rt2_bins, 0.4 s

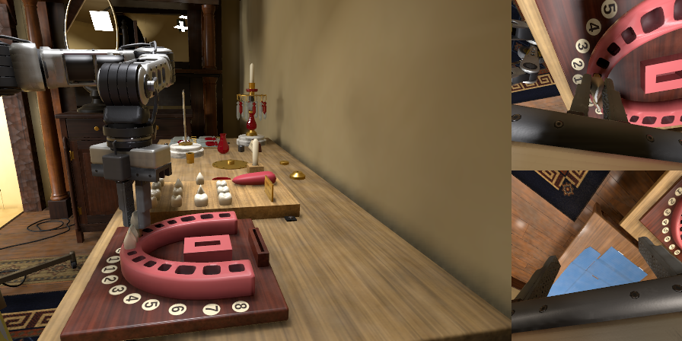R 395 -81 287, 0 0 -100, 0 100 0, 110. L 388 231 84, 0 0 -100, 98 22 0, 17. Base. Camera 779 -109 298, -44 86 -26, 89 46 1

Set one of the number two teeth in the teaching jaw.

0 128 128 128 128 128 128 0 128 128 118 128 128 128 185 128 128 128
